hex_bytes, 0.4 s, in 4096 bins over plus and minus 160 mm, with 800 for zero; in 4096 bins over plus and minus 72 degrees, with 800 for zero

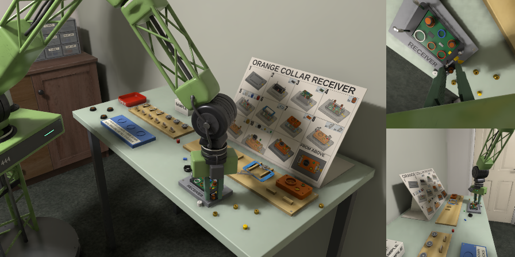R 46 574 707, 0 100 0, 99 0 15, 22. Camera 1410, -1 46 89, 100 1 0

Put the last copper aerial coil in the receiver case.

7FF7FD808800800800FFF
